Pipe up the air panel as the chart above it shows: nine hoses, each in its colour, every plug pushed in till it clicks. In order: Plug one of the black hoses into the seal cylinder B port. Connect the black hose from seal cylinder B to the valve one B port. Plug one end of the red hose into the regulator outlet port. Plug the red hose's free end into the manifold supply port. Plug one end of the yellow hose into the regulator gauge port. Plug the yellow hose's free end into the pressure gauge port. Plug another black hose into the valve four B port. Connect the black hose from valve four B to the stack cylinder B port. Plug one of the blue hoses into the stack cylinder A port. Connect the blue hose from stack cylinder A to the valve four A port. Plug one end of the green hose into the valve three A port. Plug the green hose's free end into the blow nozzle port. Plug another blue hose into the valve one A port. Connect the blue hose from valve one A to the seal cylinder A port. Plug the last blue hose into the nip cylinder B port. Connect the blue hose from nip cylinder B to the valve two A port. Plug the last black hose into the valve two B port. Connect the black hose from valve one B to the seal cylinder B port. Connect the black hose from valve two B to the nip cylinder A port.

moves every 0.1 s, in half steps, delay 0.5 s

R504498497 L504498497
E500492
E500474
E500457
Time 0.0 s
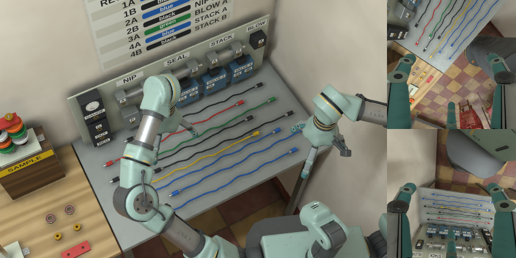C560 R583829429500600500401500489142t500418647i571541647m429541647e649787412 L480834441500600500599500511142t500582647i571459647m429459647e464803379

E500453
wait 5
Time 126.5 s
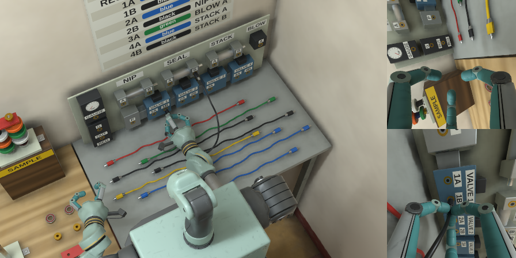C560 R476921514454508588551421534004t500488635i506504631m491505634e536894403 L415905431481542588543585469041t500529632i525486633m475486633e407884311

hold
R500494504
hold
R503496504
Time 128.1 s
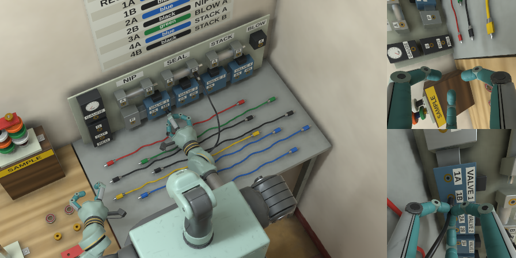C560 R478921514454508588551421534003t500488635i505504631m491505634e537895404 L415905431481542588543585469041t500529632i525486633m475486633e407884311

hold
R495494504502504501500
R491496504501506503500
hold
hold
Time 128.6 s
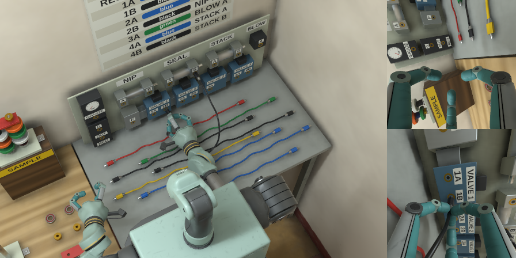C560 R478922514454508588551421534003t500488635i505504631m491505634e537894404 L415905431481542589543585469041t500529632i525486633m475486633e407884311

hold
hold
R494494506
hold
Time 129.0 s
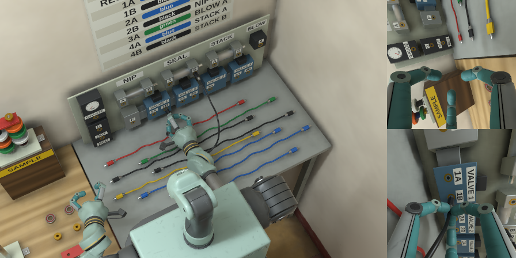C560 R477922514455508589552421533003t500488635i505504631m491505634e536894403 L415905431481542589542585469041t500529632i525486633m475486633e407884311

R497494505
R501494503
R499494502
R498494499
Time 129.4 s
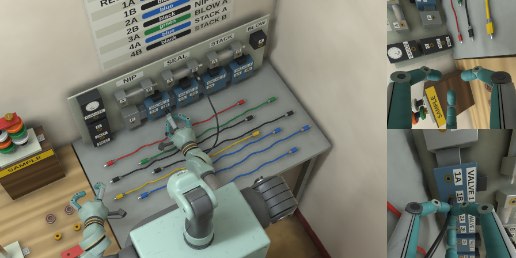C560 R477922514456508590553422533003t500488635i505504631m491505634e534894403 L415905431481542589542585469041t500529632i525486633m475486633e407884311

hold
R498496499
R499494497
R501494498
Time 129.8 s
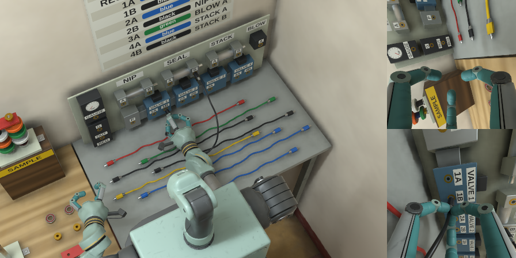C560 R477922514456508590553422533003t500488635i505504631m491505634e534894403 L415905431481542589543585469041t500529632i525486633m475486633e407884311

hold
R504494500
R504496500
R504498502
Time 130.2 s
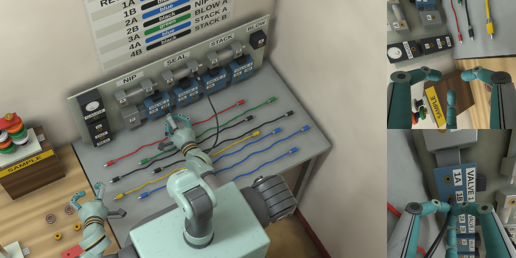C560 R477922514456508590553422533003t500488635i505504631m491505634e534894402 L415905431481542588543585469041t500529632i525486633m475486633e407884311

R501498503
R500496504
R500496504
R502496505
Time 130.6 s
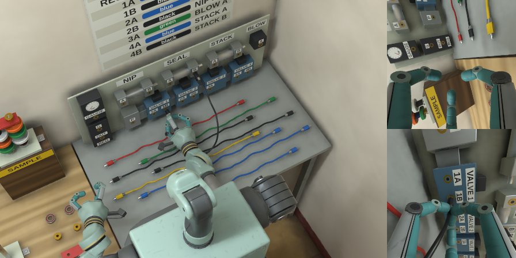C560 R477921514456508590553422533003t500488635i505504631m491505634e534895402 L415905431481542588543585469041t500529632i525486633m475486633e407884311

hold
R504498502
R504498502
hold
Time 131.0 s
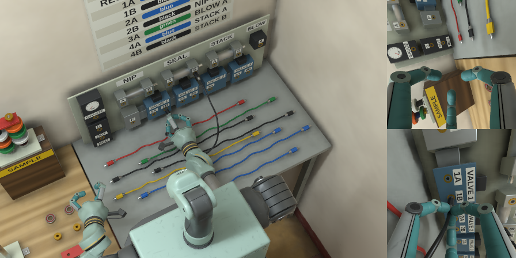C560 R477922514456508589553422533003t500488635i505504631m491505634e535894402 L415905431481542589543585469041t500529632i525486633m475486633e407884311

R504500500
R503500499
R503502499
R502500496
R499500497
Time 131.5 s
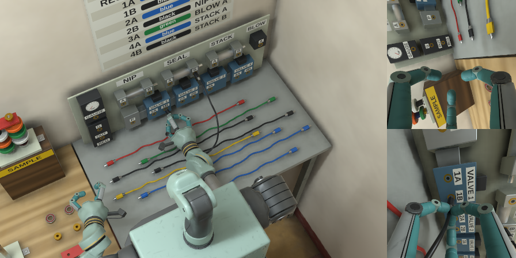C560 R477922514456508589553422533003t500488635i505504631m491505634e535894403 L415905431481542588543585469041t500529632i525486633m475486633e407884311

R498498499
R498498504t500518485i483489484m521488480
Rt500516488i485491488m519489484
R498496504t500517486i484490485m520488481
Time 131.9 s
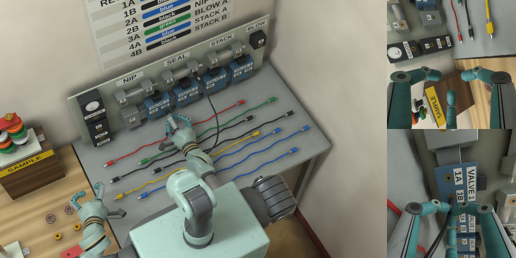C560 R477922514456508589553422533003t500488635i505504631m491505634e535894403 L415905431481542588543585469041t500529632i525486633m475486633e407884311

Rt500519484i482489483m522487479
R497494501i481488482m523487478
R496494498t500520484
R496492498
R496492498
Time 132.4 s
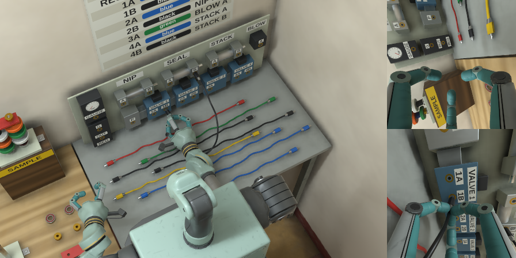C560 R477922514456508590553422533003t500488635i505504631m491505634e535894403 L415905431481542589543585469041t500529632i525486633m475486633e407884311

R497492496
R498492499
R499494502
R498496504
R496496503
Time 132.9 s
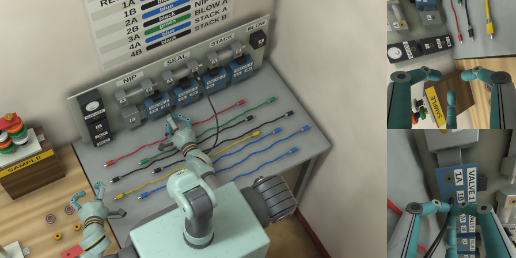C560 R477922514456508590553422533002t500489635i504503631m492505633e534894402 L415905431481542588543585469041t500529632i525486633m475486633e407884311

R496494503
hold
R500492500
R500490500
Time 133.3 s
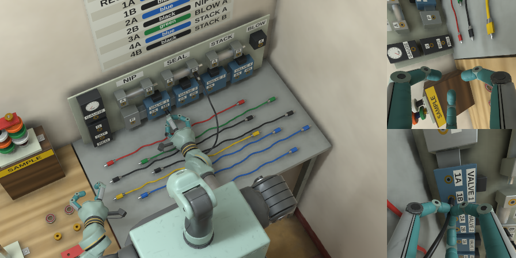C560 R477922514456508590553422533002t500489635i504503631m492505633e534895402 L415905431481542588543585469041t500529632i525486633m475486633e407884311

hold
R503490499
hold
R503492504
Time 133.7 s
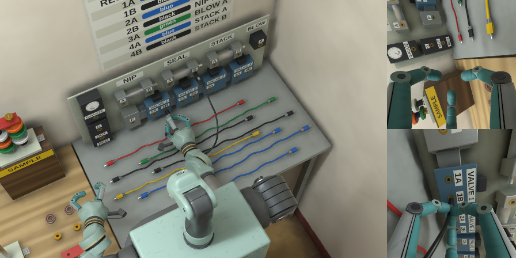C560 R477922514456508590553422533002t500489635i504503631m492505633e534894402 L415905431481542589543585469041t500529632i525486633m475486633e407884311

R501496503
R500496504
hold
hold
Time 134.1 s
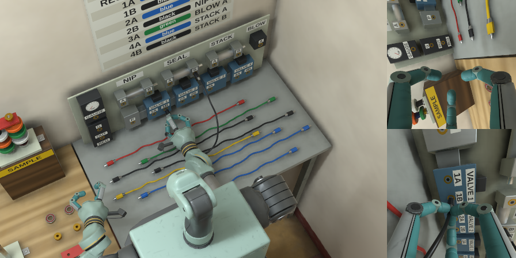C560 R477921514456508590553422533002t500489635i504503631m492505633e534895402 L415905431481542588543585469041t500529632i525486633m475486633e407884311

hold
R501494503
R504494502
R505494503
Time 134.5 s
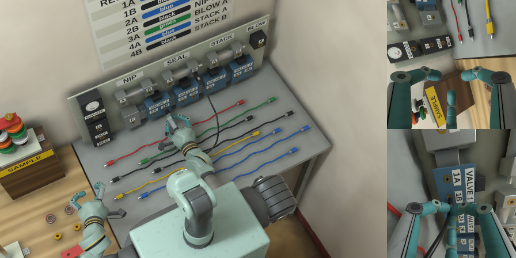C560 R477921514456508590553422533001t500489635i504503631m492505633e534895402 L415905431481542588543585469041t500529632i525486633m475486633e407884311

hold
R506496501
R505496503
R504496505
hold
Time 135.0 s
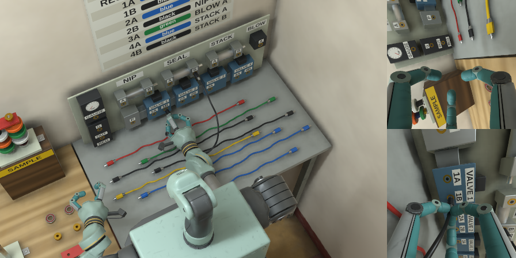C560 R477921514456508589553422533001t500489635i504503631m492505633e534895402 L415905431481542588543585469041t500529632i525486633m475486633e407884311

R502496505
hold
hold
R504496502
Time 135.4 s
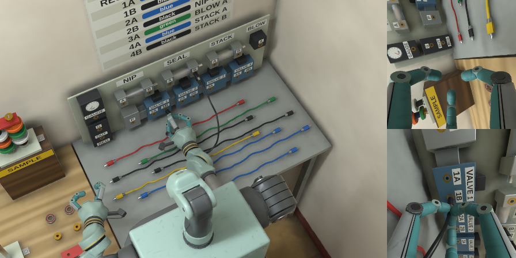C560 R477921514456508589553422533001t500489635i504503631m492505633e535895402 L415905431481542588543585469041t500529632i525486633m475486633e407884311

R505498503
R504498502
R505500498
R503500499
hold
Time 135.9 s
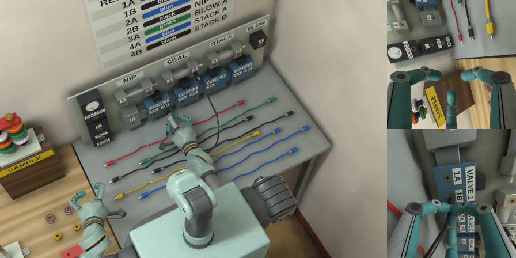C560 R478921514456508589553422533001t500489635i504503631m492505633e535895403 L415905431481542589543585469041t500529632i525486633m475486633e407884311

R504500497
R501500498
R500500500
R498500504
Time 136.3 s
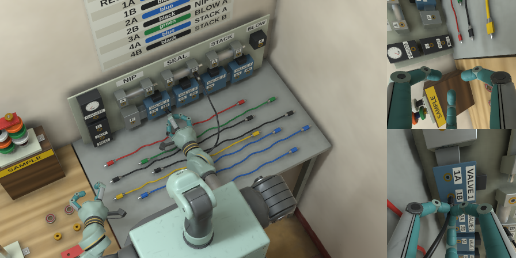C560 R478922514456508589553422533001t500489635i504503631m492505633e535895403 L415905431481542588543585469041t500529632i525486633m475486633e407884311

hold
hold
R498496504
hold
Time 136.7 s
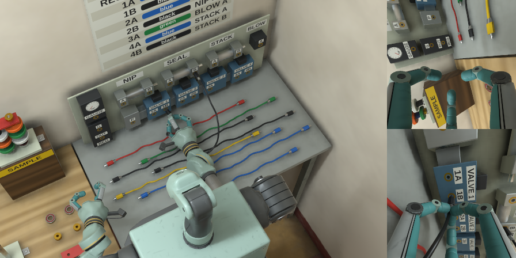C560 R478922514456507589553422533001t500489635i504503631m492504633e535895403 L415905431481542588543585469041t500529632i525486633m475486633e407884311

R498496499
R498496499
R499496502
R498496504
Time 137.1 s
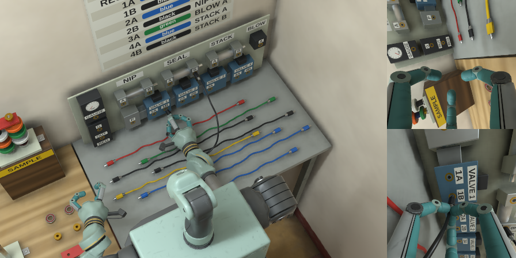C560 R478922514456508589553422533001t500489635i504503631m492504633e535894403 L415905431481542589543585469041t500529632i525486633m475486633e407884311

hold
R497496505
hold
R496496503
hold
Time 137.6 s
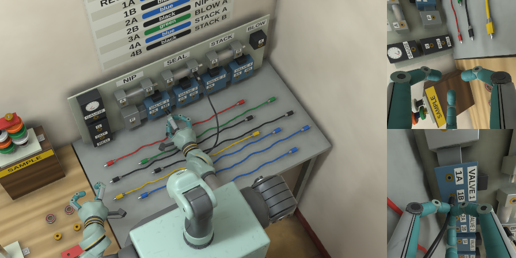C560 R477922514456508590553422533001t500489635i504503631m492504633e535894403 L415905431481542588543585469041t500529632i525486633m475486633e407884311

hold
hold
R498496504
R497496505
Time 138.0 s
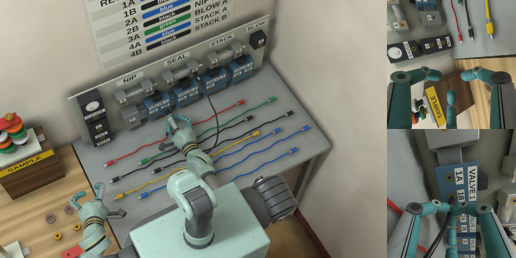C560 R477923514456508590553422533001t500489635i504503631m492504633e535894403 L415905431481542589543585469041t500529632i525486633m475486633e407884311

hold
R496494507
hold
R497496505
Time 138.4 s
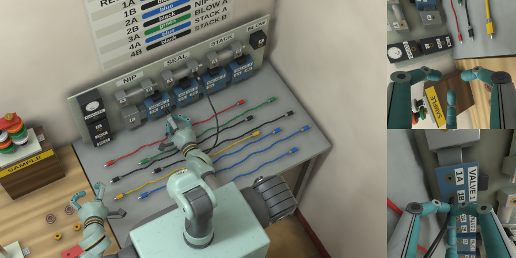C560 R477923514456508590553422533001t500489635i504503631m492504633e534894403 L415905431481542588543585469041t500529632i525486633m475486633e407884311

R497494505
R496492503
R497492501t500519485i482489483
R496494503t500517487i485490486m520489482
Rt500514489i487492490m517491486
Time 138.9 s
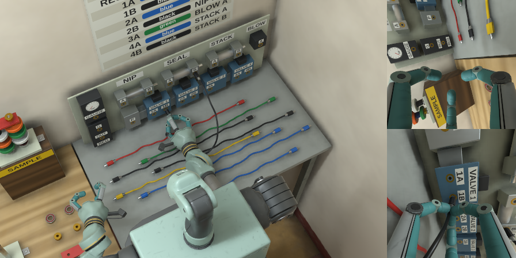C560 R477923514456508590553422533001t500489634i504503630m492504633e534894403 L415905431481542589543585469041t500529632i525486633m475486633e407884311

R497496505t500512491i490494493m513492489
Rt500509494i494496496m510494493
R496494503t500506496i497498499m507496496
R497492501
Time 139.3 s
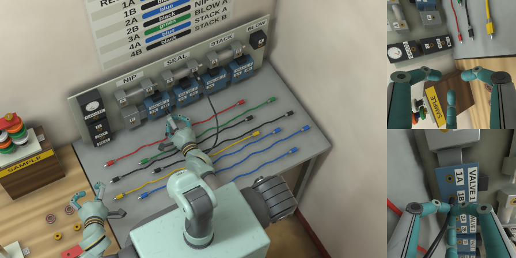C560 R477923514456508590553422533001t500489634i504503631m492504633e534894403 L415905431481542588543585469041t500529632i525486633m475486633e407884311

hold
R498494504
hold
R499496506
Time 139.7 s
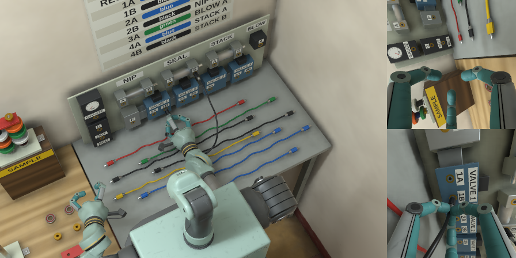C560 R477923514456508590553422533002t500488635i505503631m492504634e534894403 L415905431481542589543585469041t500529632i525486633m475486633e407884311

hold
R498492504
R497492501
hold
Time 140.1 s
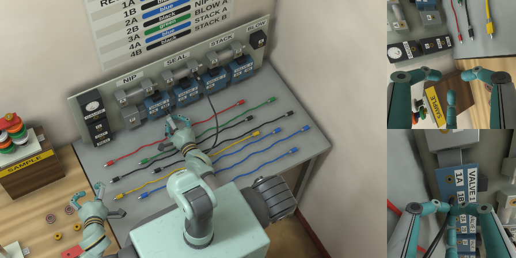C560 R477922514456508590553422533002t500488635i505503631m492504634e534894403 L415905431481542588543585469041t500529632i525486633m475486633e407884311

R496496503
R497496505
hold
R496494507
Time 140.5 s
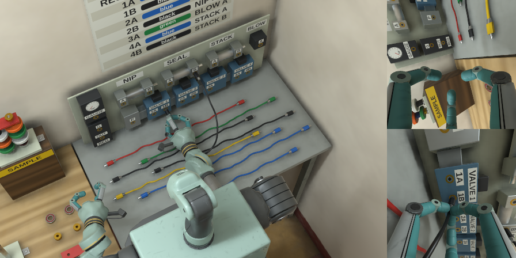C560 R477922514456508590553422533002t500488635i505503631m492504634e534894403 L415905431481542589543585469041t500529632i525486633m475486633e407884311

R497490505
R498492504
hold
R498496504
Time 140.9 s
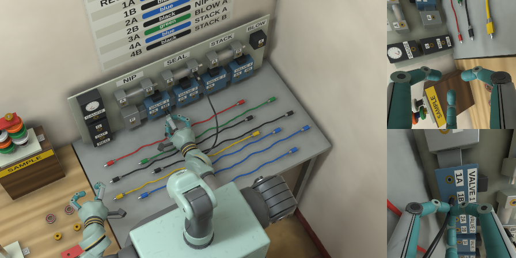C560 R476922514456508590553422533002t500488635i505503631m492504634e534894403 L415905431481542589543585469041t500529632i525486633m475486633e407884311

hold
hold
hold
R499490502
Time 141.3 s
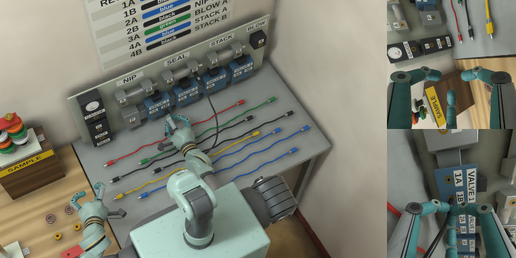C560 R476922514456508590553422533002t500488635i505503631m492504634e534894403 L415905431481542589543585469041t500529632i525486633m475486633e407884311

R499492502
hold
R498496504
R497496505
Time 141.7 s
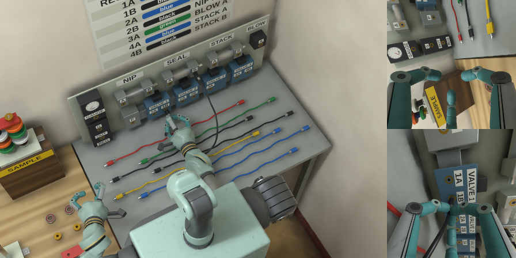C560 R476922514456508590553422533002t500488635i505503631m492504634e534894403 L415905431481542589543585469041t500529632i525486633m475486633e407884311

hold
R499494506
R500490504
hold
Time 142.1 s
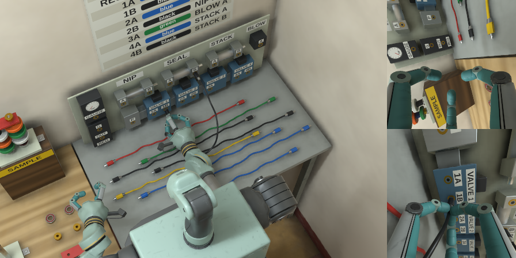C560 R476922514456508590553422533002t500488635i505503631m492504634e534894402 L415905431481542589543585469041t500529632i525486633m475486633e407884311

R502490501
R504492502
hold
R506494501
Rt500508494i495497497m508496494
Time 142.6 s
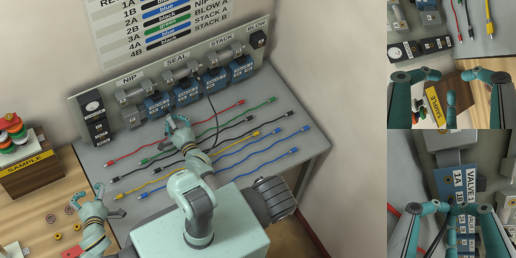C560 R477921514456508590553422533002t500488635i505503631m492504634e534894403 L415905431481542589543585469041t500529632i525486633m475486633e407884311

R504496500t500509494m509495494
R507498499i494496496m510495493
Rt500510493m510494492
R504500502i493495495m511494492
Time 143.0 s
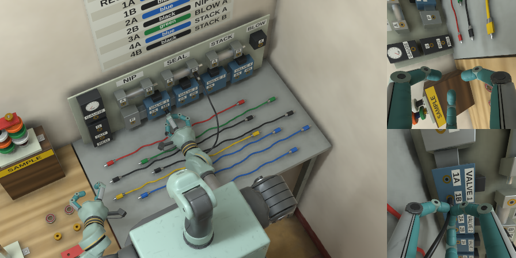C560 R477921514456508589553422533002t500488635i505503631m492504634e534895402 L415905431481542588543585469041t500529632i525486633m475486633e407884311

R500498504t500511492i492495494m512494491
hold
Rt500512491i491494493m513493489
R498494504
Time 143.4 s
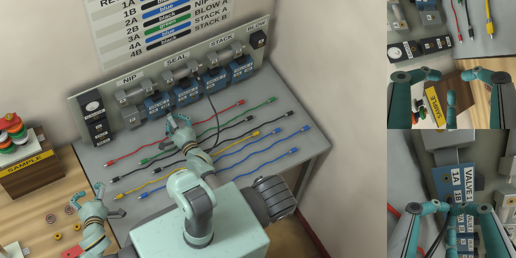C560 R477921514456508589553422533002t500488635i505503631m492504634e535895402 L415905431481542588543585469041t500529632i525486633m475486633e407884311

R499494502t500513490i490493492m514492488
R503496499
R504496502t500514490i489493491m516491487
R504498500i488492490
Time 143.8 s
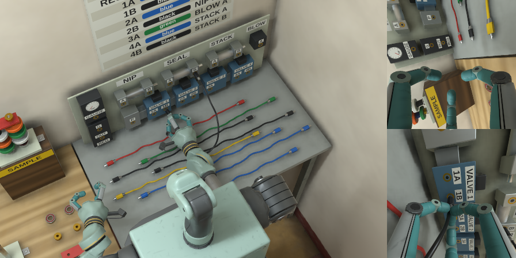C560 R478921514456508589553422533002t500488635i504503631m492504634e535895402 L415905431481542589543585469041t500529632i525486633m475486633e407884311

R503498499t500515489i487492490m517491486
R503498499
R501498503t500516488i486491488m518490484
hold
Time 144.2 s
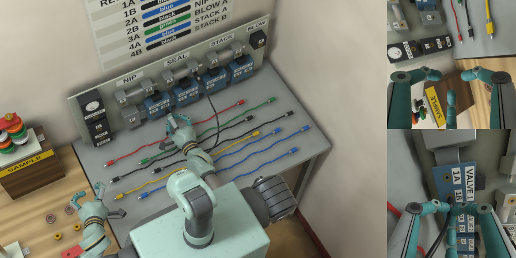C560 R478921514456508589553422533002t500488635i504503631m492504633e535895402 L415905431481542588543585469041t500529632i525486633m475486633e407884311

R500498504t500517487i485491487m519489483
hold
R498496504t500518486i484490485m520489481
R500496500
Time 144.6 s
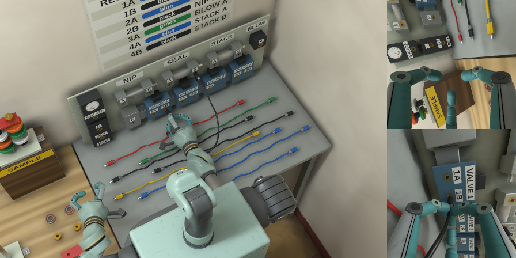C560 R478921514456508589553422533002t500488635i504503631m492504634e535895402 L415905431481542588543585469041t500529632i525486633m475486633e407884311

R500498500t500519485i483489484m521488480
hold
R501502498t500519484i482489482m522488478
hold
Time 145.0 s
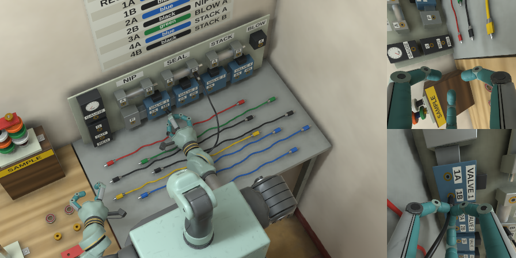C560 R478922514456508589553422533001t500488635i504503631m492504633e535894403 L415905431481542589543585469041t500529632i525486633m475486633e407884311

hold
hold
hold
R501496494
